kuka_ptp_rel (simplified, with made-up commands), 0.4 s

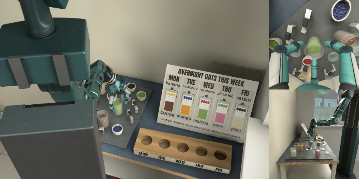R joints 11 20 72 -40 -83 -101, 488 -150 882, 0 -1 -100, -4 100 -1, 68, tips 0 -43 153, 37 21 153, -37 21 153. Torso joints 812. Base. Camera -588 -162 2012, 71 -5 -70, -9 -100 -2

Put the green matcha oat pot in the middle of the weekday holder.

PTP_REL {A1 -0.05, A2 0.03, A3 -0.93, A4 -0.08, A5 0.65, A6 0.61}
GRIP(67.1)
SET_thumb({thumb_x 0.0, thumb_y 1.6, thumb_z 0.0})
SET_index({index_x -1.5, index_y -1.3, index_z 0.0})
SET_middle({middle_x 1.5, middle_y -1.3, middle_z 0.0})
